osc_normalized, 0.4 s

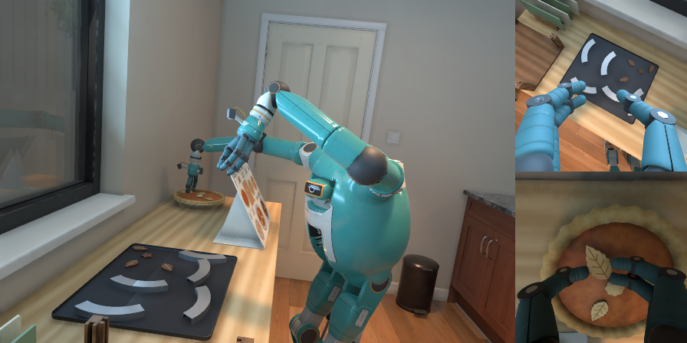R 506 -592 64, 10 -7 -99, -39 -92 3, 26, tips 0 -24 130, 12 20 131, -12 18 130. L 577 242 345, 54 2 -84, 1 -100 -1, 44, tips 0 31 146, 12 -30 146, -12 -30 146. Base. Camera 836 1134 496, -36 -92 -17, -93 35 10

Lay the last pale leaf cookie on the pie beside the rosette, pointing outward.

[-0.013, 0.011, -0.074, -0.008, -0.018, -0.043, 0.82, 0.000, 0.000, 0.000, 0.000, 0.000, 0.000, 0.000, 0.000, 0.000, 0.000, 0.000, 0.000, 0.000, 0.000, 0.000, 0.30, 0.000, 0.000, 0.000, 0.000, 0.000, 0.000, 0.000, 0.000, 0.000, 0.000, 0.000, 0.000]
